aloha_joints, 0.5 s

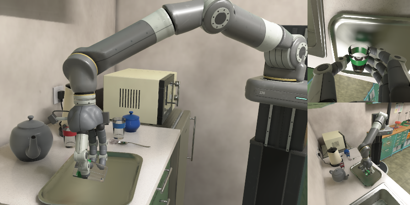R joints 20 69 -25 56 13 75 79, 689 -339 68, 3 12 -99, -83 -55 -9, 46, tips 0 -35 175, 30 35 178, 0 34 178, -30 31 178. Torso joints 929. Camera 1189 236 425, -79 -57 -22, -59 80 5
[0.343, 1.207, -0.430, 0.971, 0.223, 1.311, 1.377, 0.30, 0.000, -0.035, 0.175, 0.030, 0.035, 0.178, 0.000, 0.034, 0.178, -0.030, 0.031, 0.178, 0.929]

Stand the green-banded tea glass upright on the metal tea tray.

[0.272, 1.075, -0.447, 1.211, 0.304, 1.049, 1.406, 0.20, 0.000, -0.015, 0.169, 0.030, 0.021, 0.175, 0.000, 0.021, 0.175, -0.030, 0.022, 0.176, 0.929]
